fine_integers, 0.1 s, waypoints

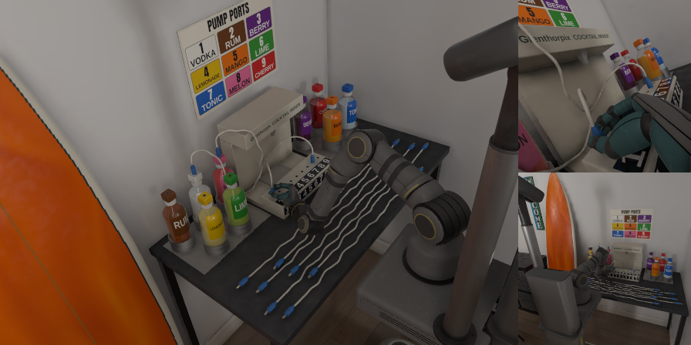R 623 -32 87, 96 17 -21, 21 -97 15, 7, tips 15 29 104, 21 47 106, 6 49 105. Base. Camera -172 797 1072, 56 -55 -62, -75 -65 -11
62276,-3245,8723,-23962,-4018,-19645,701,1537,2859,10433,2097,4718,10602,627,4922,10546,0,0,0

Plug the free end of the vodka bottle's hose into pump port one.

62248,-2999,7239,-24326,-4913,-19994,0,1526,4904,9630,1784,3581,10151,435,3900,10105,4,3,-1
